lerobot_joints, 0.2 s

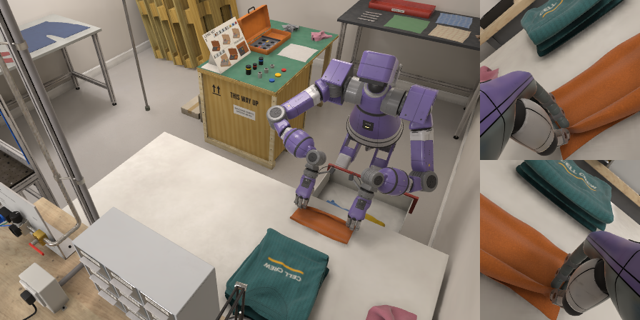R joints 91 38 -86 108 31 -73 76, 530 -83 827, 0 0 -100, 100 4 0, 0, tips 16 42 122, 21 57 125, 5 57 124, -12 54 121. L joints 52 26 -34 112 13 -87 41, 521 129 827, 0 0 -100, -100 -3 0, 0, tips 16 -43 122, 21 -57 124, 4 -57 124, -13 -54 122. Torso joints 414. Base. Camera 1580 289 2067, -62 -42 -67, -55 83 -2
{"right_j1.pos": 91.3, "right_j2.pos": 38.2, "right_j3.pos": -86.5, "right_j4.pos": 108.2, "right_j5.pos": 30.6, "right_j6.pos": -72.7, "right_j7.pos": 76.0, "right_grip.pos": 0, "right_thumb_x.pos": 16.2, "right_thumb_y.pos": 42.3, "right_thumb_z.pos": 122.3, "right_index_x.pos": 20.7, "right_index_y.pos": 57.2, "right_index_z.pos": 125.0, "right_middle_x.pos": 4.6, "right_middle_y.pos": 57.2, "right_middle_z.pos": 124.2, "right_ring_x.pos": -12.4, "right_ring_y.pos": 53.8, "right_ring_z.pos": 121.4, "left_j1.pos": 51.7, "left_j2.pos": 26.4, "left_j3.pos": -34.3, "left_j4.pos": 112.1, "left_j5.pos": 12.6, "left_j6.pos": -87.0, "left_j7.pos": 41.2, "left_grip.pos": 0, "left_thumb_x.pos": 16.2, "left_thumb_y.pos": -43.0, "left_thumb_z.pos": 122.1, "left_index_x.pos": 21.0, "left_index_y.pos": -57.3, "left_index_z.pos": 124.5, "left_middle_x.pos": 4.2, "left_middle_y.pos": -57.3, "left_middle_z.pos": 124.2, "left_ring_x.pos": -12.5, "left_ring_y.pos": -53.8, "left_ring_z.pos": 121.6, "t1.pos": 414.4, "forward.pos": 0.0, "left.pos": 0.0, "turn_left.pos": 0.0}

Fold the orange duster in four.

{"right_j1.pos": 91.3, "right_j2.pos": 38.2, "right_j3.pos": -86.5, "right_j4.pos": 108.1, "right_j5.pos": 30.5, "right_j6.pos": -72.5, "right_j7.pos": 75.9, "right_grip.pos": 0, "right_thumb_x.pos": 16.3, "right_thumb_y.pos": 52.9, "right_thumb_z.pos": 118.0, "right_index_x.pos": 20.1, "right_index_y.pos": 49.0, "right_index_z.pos": 122.1, "right_middle_x.pos": 4.3, "right_middle_y.pos": 55.6, "right_middle_z.pos": 123.5, "right_ring_x.pos": -12.4, "right_ring_y.pos": 54.4, "right_ring_z.pos": 121.4, "left_j1.pos": 51.6, "left_j2.pos": 26.4, "left_j3.pos": -34.3, "left_j4.pos": 112.1, "left_j5.pos": 12.6, "left_j6.pos": -86.8, "left_j7.pos": 41.2, "left_grip.pos": 0, "left_thumb_x.pos": 17.0, "left_thumb_y.pos": -53.0, "left_thumb_z.pos": 118.1, "left_index_x.pos": 20.2, "left_index_y.pos": -50.2, "left_index_z.pos": 122.1, "left_middle_x.pos": 4.3, "left_middle_y.pos": -55.3, "left_middle_z.pos": 123.2, "left_ring_x.pos": -12.5, "left_ring_y.pos": -54.7, "left_ring_z.pos": 121.6, "t1.pos": 414.4, "forward.pos": 0.1, "left.pos": 0.0, "turn_left.pos": 0.0}
